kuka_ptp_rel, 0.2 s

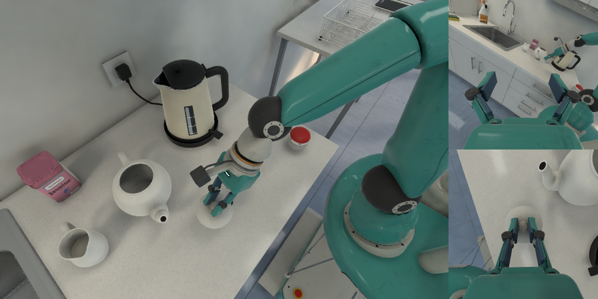R joints 45 -13 124 7 30 139, 340 -473 1028, 48 -12 -87, -24 -97 0, 18. L joints 6 -3 139 84 61 60, 388 61 1153, 37 -92 -10, -86 -38 33, 96. Torso joints 523. Camera 460 -349 1498, -43 -36 -83, -65 76 1

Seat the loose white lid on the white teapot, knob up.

R: PTP_REL {A1 3.55, A2 -0.16, A3 -6.56, A4 0.45, A5 5.74, A6 0.96}
R: GRIP(8.8)
